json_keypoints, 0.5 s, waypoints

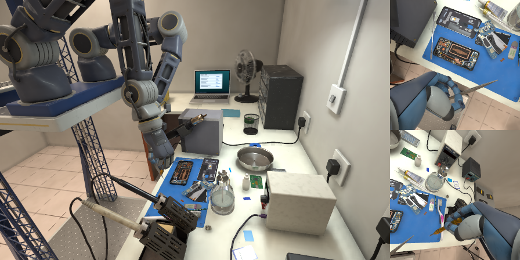R 606 -207 178, -25 16 -95, 76 -58 -30, 0, tips 20 36 102, 20 49 106, 4 40 103, -9 32 50. L 507 -89 78, -13 -76 -64, -26 -60 76, 0, tips 16 -31 90, 18 -42 92, 5 -37 55, -8 -35 49. Camera 813 -630 516, -21 87 -45, 98 20 -6
{"right": {"points": [636.6, -226.3, 292.5, 598.6, -201.1, 181.1, 613.7, -212.6, 175.1], "thumb": [19.7, 36.2, 101.7], "index": [20.2, 48.7, 105.8], "middle": [4.3, 40.0, 102.6], "ring": [-8.5, 32.1, 49.6]}, "left": {"points": [523.2, 1.4, 155.1, 504.7, -95.2, 85.7, 509.9, -83.2, 70.5], "thumb": [15.8, -31.3, 90.4], "index": [18.0, -41.9, 91.7], "middle": [5.5, -36.8, 55.1], "ring": [-8.4, -35.2, 49.0]}}

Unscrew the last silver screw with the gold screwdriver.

{"right": {"points": [632.7, -259.1, 245.1, 569.6, -207.0, 156.7, 579.3, -219.7, 144.6], "thumb": [15.5, 40.6, 100.1], "index": [18.5, 41.2, 103.1], "middle": [4.5, 40.8, 103.1], "ring": [-8.5, 32.0, 49.6]}, "left": {"points": [576.9, -19.9, 204.5, 542.4, -70.3, 100.7, 555.5, -57.8, 92.2], "thumb": [16.8, -36.3, 87.4], "index": [17.2, -37.2, 88.8], "middle": [5.5, -37.8, 54.1], "ring": [-8.4, -36.2, 48.1]}}
